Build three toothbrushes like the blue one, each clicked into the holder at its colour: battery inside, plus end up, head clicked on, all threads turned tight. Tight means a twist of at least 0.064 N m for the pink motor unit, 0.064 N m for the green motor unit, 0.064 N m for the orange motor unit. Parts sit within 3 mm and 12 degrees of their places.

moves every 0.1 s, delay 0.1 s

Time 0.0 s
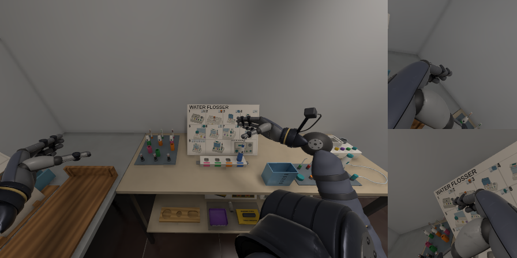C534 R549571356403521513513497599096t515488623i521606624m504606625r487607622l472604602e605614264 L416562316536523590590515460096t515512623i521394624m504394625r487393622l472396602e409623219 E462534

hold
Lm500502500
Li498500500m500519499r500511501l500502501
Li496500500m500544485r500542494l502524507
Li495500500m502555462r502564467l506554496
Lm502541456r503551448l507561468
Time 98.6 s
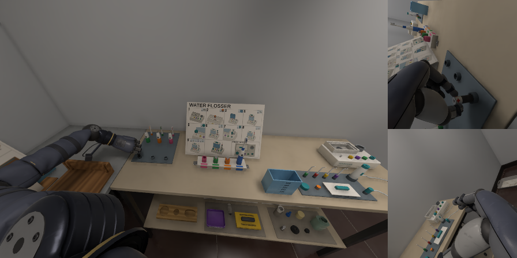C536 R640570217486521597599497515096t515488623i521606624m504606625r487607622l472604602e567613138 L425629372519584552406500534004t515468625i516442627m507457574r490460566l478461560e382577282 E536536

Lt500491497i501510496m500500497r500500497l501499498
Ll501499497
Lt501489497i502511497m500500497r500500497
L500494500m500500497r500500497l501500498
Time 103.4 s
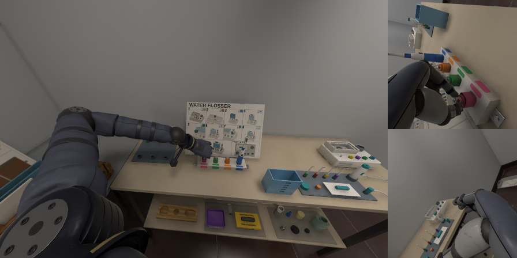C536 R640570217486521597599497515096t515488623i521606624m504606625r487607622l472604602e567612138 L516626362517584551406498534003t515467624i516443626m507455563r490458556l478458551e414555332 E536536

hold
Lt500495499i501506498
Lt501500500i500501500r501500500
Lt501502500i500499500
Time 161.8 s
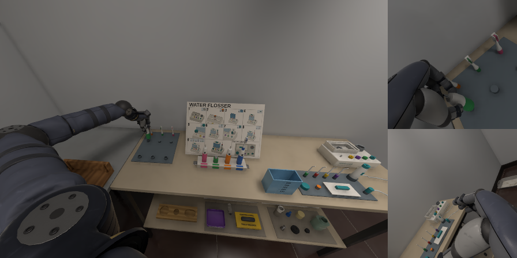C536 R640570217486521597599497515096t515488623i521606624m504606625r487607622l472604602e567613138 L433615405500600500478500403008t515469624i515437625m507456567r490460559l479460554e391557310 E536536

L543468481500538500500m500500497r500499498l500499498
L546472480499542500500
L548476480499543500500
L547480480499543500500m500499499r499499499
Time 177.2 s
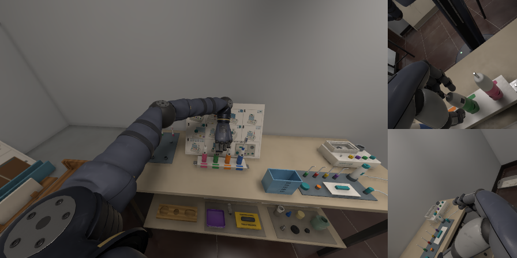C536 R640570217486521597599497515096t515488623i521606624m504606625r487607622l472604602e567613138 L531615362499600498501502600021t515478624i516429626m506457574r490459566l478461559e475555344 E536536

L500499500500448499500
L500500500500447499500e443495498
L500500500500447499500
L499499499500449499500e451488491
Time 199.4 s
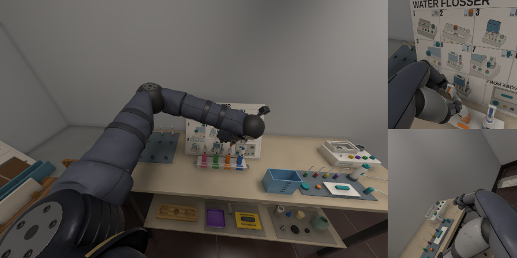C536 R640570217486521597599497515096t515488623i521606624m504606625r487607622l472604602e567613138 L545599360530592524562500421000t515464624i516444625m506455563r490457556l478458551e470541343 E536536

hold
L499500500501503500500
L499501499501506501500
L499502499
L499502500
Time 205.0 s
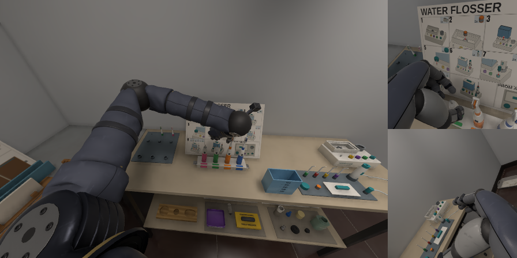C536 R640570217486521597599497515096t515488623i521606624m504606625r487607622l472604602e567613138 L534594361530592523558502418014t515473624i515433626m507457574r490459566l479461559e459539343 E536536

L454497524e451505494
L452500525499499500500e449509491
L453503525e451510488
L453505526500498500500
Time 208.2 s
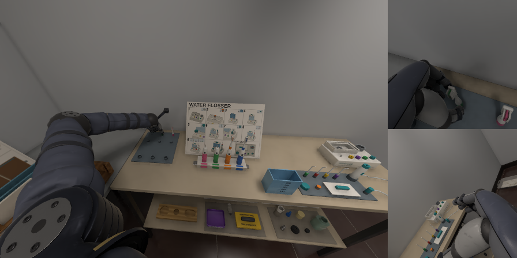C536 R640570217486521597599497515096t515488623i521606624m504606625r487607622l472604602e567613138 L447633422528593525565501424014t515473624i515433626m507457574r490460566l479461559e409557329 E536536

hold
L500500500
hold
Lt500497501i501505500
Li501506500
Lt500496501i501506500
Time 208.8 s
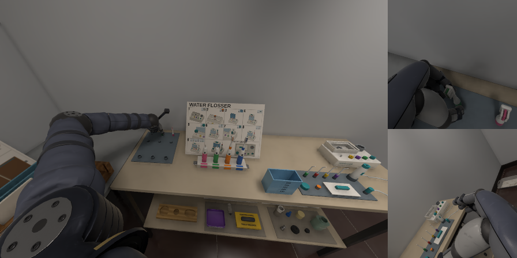C536 R640570217486521597599497515096t515488623i521606624m504606625r487607622l472604602e567613138 L447633423528593525565501424011t515472624i515435626m507457574r490460566l479461559e410558329 E536536

Lt499495500i500506500
Lt499494500i500506500
Lt500494500i501506500
Lt500494500i501506500
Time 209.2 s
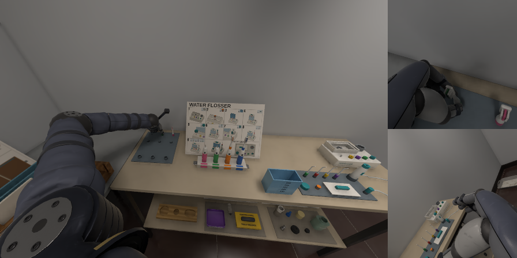C536 R640570217486521597599497515096t515488623i521606624m504606625r487607622l472604602e567613138 L447633423528593525565501424002t515466625i516442626m507457574r490460566l479461559e410558329 E536536

Lt500497499i500503499
Lt501494498i501508497m500500499r500500499l500499499
Lt501491496i502510495m500500497r500500497l500500497
hold
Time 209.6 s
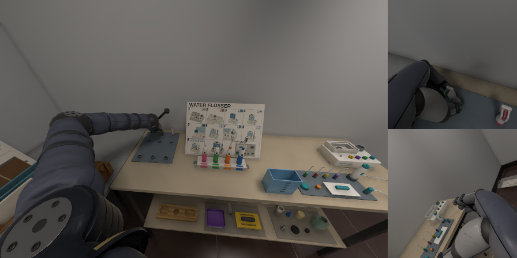C536 R640570217486521597599497515096t515488623i521606624m504606625r487607622l472604602e567613138 L447633423528593525565501424000t515465625i516444626m507457574r490460566l479461559e410557329 E536536

Lt501489497i501510497m500500497r500500497l501500497
L500499500m500500497r500500497l501499497
L500494500m500500497
L501487500m500500497r500500497l500500498
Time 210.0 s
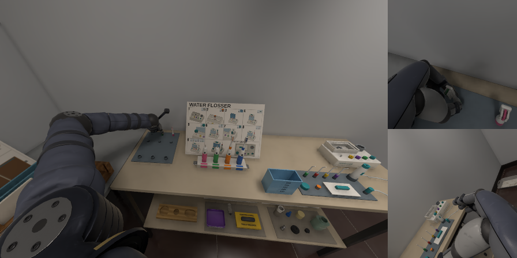C536 R640570217486521597599497515096t515488623i521606624m504606625r487607622l472604602e567613138 L447633423528593525565501424000t515464625i516444626m507457569r490460562l479461555e410557329 E536536

L505480496m500500497l500500498
L511475491m500500497r500499497
L519470486
L526468481m500500497r500499498l500499499
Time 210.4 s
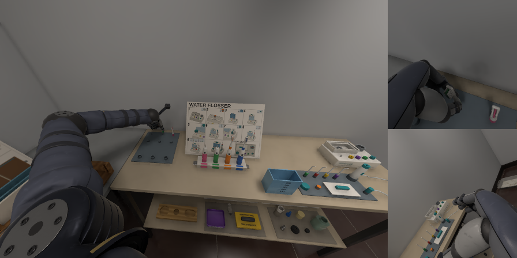C536 R640570217486521597599497515096t515488623i521606624m504606625r487607622l472604602e567613138 L451623420528593525565501424000t515465625i516445626m507457566r490459558l479460552e407556327 E536536

L531470477500501500500
L535473474e502493501
L537476473t502490497m500499499r500499499l500499499e506490504
L538478472499501500500
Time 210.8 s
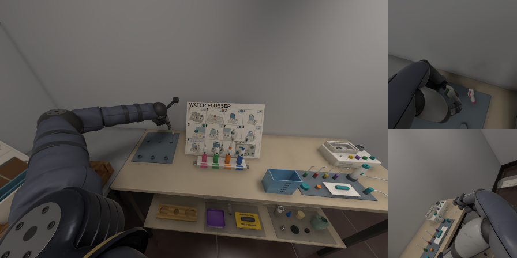C536 R640570217486521597599497515096t515488623i521606624m504606625r487607622l472604602e567613138 L465610409528593525564501423000t515465625i516445626m507457564r490459557l479459552e406554326 E536536

L539480472
L540482472
L540484471
L540486470500501500500e520487512
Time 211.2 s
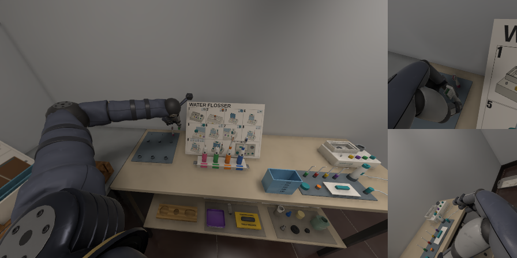C536 R640570217486521597599497515096t515488623i521606624m504606625r487607622l472604602e568613138 L482601397528593524564501423000t515465625i516445626m507456563r490458557l478459551e411550330 E536536

L541487470e524485513
L541488470499501500500e529487514
L541490470e532488514
L541493470e535487513
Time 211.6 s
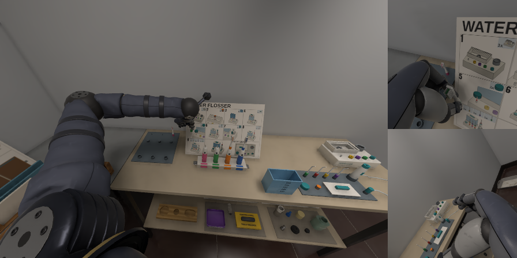C536 R640570217486521597599497515096t515488623i521606624m504606625r487607622l472604602e567613138 L500596383529593524563501422000t515465625i516445626m507456563r490458557l478459551e422545336 E536536

L541494470500501500500e538488512
L541496470e540489510
L538500472
L533502476
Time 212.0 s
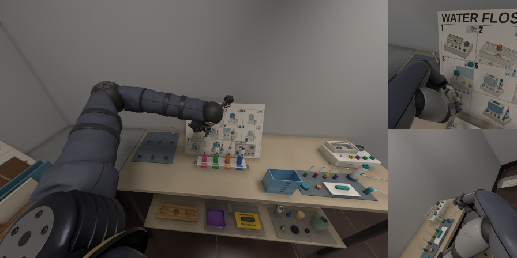C536 R640570217486521597599497515096t515488623i521606624m504606625r487607622l472604602e567613138 L519594370529593524562501422000t515465625i516445626m507456563r490458557l478459551e439539341 E536536

L526505481
L519508485
L512510491499501499500
L506510496
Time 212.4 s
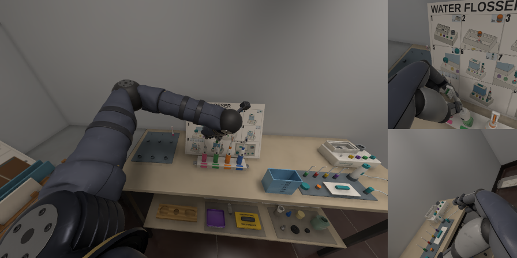C536 R640570217486521597599497515096t515488623i521606624m504606625r487607622l472604602e567613138 L529596362529593523562501422000t515465625i516445626m507456563r490458557l478459551e453539343 E536536

L502506499
L500502500
hold
hold
L498501501501498500500
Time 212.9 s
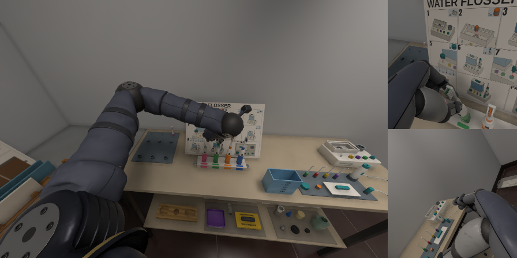C536 R640570217486521597599497515096t515488623i521606624m504606625r487607622l472604602e567613138 L530599362529593523562500421000t515465625i516445626m507456563r490458557l478459551e455540344 E536536

L497501502501496501500e504498500
L498502501501497501500
L500503500
L500504500
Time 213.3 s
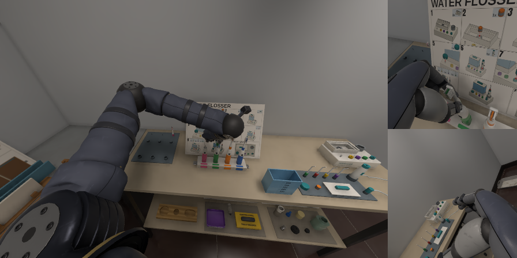C536 R640570217486521597599497515096t515488623i521606624m504606625r487607622l472604602e567613138 L529600362528593525564502424000t515465625i516445626m507456563r490458557l478459551e456540344 E536536

L500505500
hold
hold
hold
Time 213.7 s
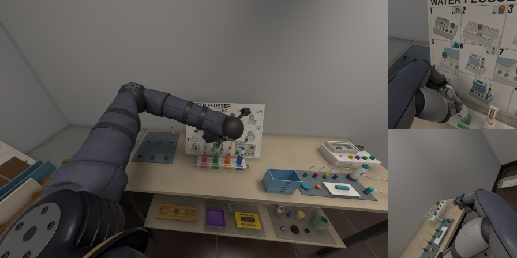C536 R640570217486521597599497515096t515488623i521606624m504606625r487607622l472604602e567613139 L530601362528593525564502424000t515465625i516445626m507456563r490458557l478459551e456541344 E536536

hold
L500502500
L500503499
L500505499
L500508499
L500510500
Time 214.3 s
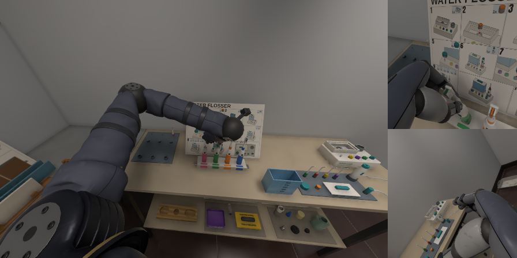C536 R640570217486521597599497515096t515488623i521606624m504606625r487607622l472604602e567613139 L530601362528593526565502424000t515465625i516445626m507456563r490458557l478459551e456541344 E536536

L500511500499500500500
hold
hold
hold
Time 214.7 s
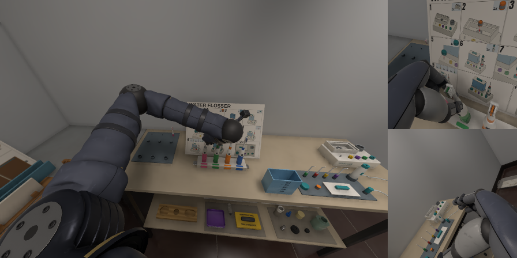C536 R640570217486521597599497515096t515488623i521606624m504606625r487607622l472604602e567613139 L530603362529592526565501424000t516465625i516445626m507456563r490458557l478459551e456542344 E536536

L500509500t500483494i503518493m500500501l500500501
L500512501t501473489i505527487r499500501
L500513500t502469485i506531483r499499500
L499515500t502469485m500499500
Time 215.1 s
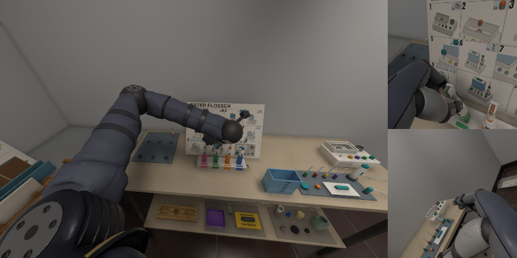C536 R640570217486521597599497515096t515488623i521606624m504606625r487607622l472604602e567613139 L530604362529592526565501424000t516464624i516445626m507456564r490458557l478459552e457543345 E536536

L500516501i506531483m500499499r500499499l500500499
L500517501
L499517501e505503500
L499518501
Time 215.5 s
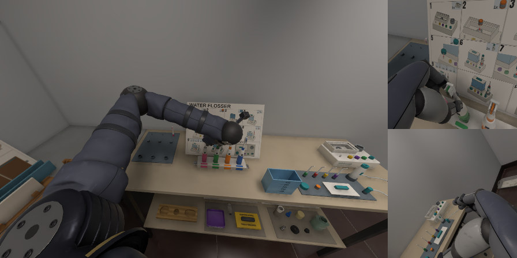C536 R640570217486521597599497515096t515488623i521606624m504606625r487607622l472604602e568613140 L530604362529592527565502424000t517464624i517445626m507455563r490457556l478459551e457543345 E536536

hold
hold
hold
hold
L500506501
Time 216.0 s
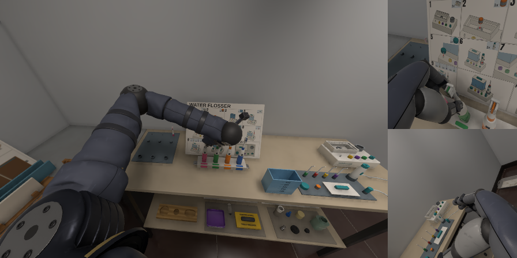C536 R640570217486521597599497515096t515488623i521606624m504606625r487607622l472604602e568613139 L530605362529592527565502424000t517464624i517445626m507455563r490457556l478459551e457543345 E536536

L500498502
L501498502
hold
L500499499
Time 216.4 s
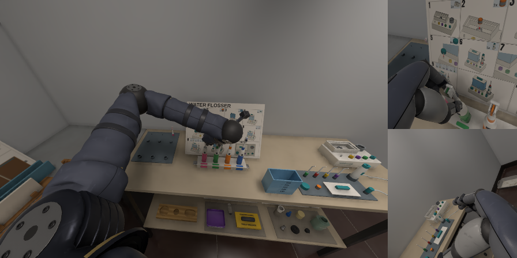C536 R640570217486521597599497515096t515488623i521606624m504606625r487607622l472604602e567613138 L530604362528593525565501424000t516464624i516445626m507455563r490457556l478459551e457542344 E536536

hold
Lt503476490i505524489
Lt501492497i502508497
Lt500501500i500499500
Lt500502500i500498500
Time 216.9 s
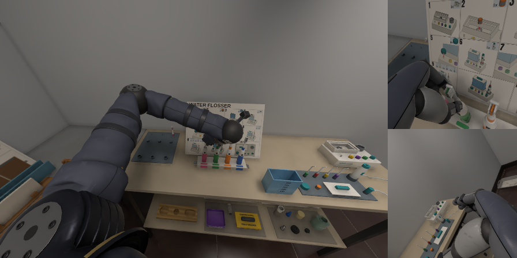C536 R640570217486521597599497515096t515488623i521606624m504606625r487607622l472604602e567613138 L530604362528593525565501424000t516465624i516445626m507455563r490457556l478459551e457542344 E536536

Lt500503500i499497500
Lt500503500i499497500
Lt500509500i499490499m500502503r500502503l501501504
Lt499506500m500501504r500501503l500501503
Lm499500506r500502506l501502506
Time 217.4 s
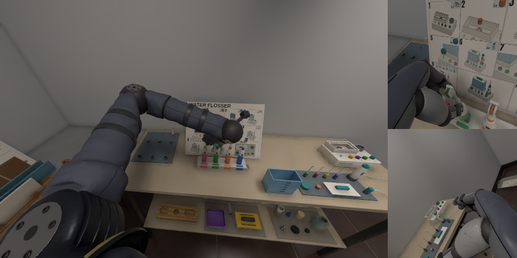C536 R640570217486521597599497515096t515488623i521606624m504606625r487607622l472604602e567613138 L530604362528593525565501424008t516470624i515440626m507455564r490457557l478459551e457542344 E536536

Li500498500m499500504r500501503l500501503
L499499499m500502505
L496491496m500501505r500500502l501500502
L492482493m500501503
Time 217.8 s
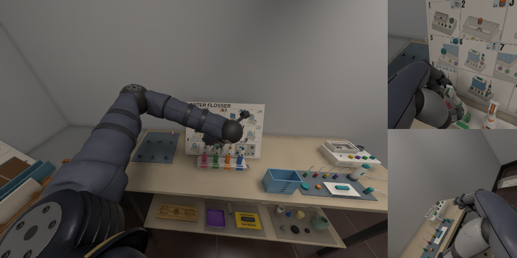C536 R640570217486521597599497515096t515488623i521606624m504606625r487607622l472604602e567613138 L530604361528593525565501424014t515474624i515432625m506457570r490459562l478461556e457542344 E536536

L489479493m500500502r500500502l501500502
L487480495m500499502r500500502l500500502
L482484505e478492496
L475488515500501500500e468495494
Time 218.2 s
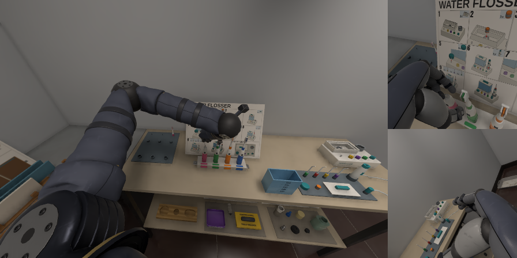C536 R640570217486521597599497515096t515488623i521606624m504606625r487607622l472604602e567613139 L525595359528593525565501424014t515474624i515433625m506457573r490459564l479461559e451539343 E536536

L467493524500503500500r500501501e457502492
L461498530500504500500e451509489
L458503533500504500500e451513486
L459506534500504500500
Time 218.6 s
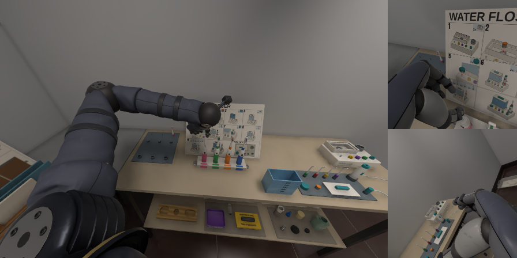C536 R640570217486521597599497515096t515488623i521606624m504606625r487607622l472604602e567613139 L512592368529593524562501421014t515474624i515433625m506456574r490460566l478461560e434540339 E536536

L461508534500504500500
L461510534500504500500
L461512535500505500500
L462515535500505500500
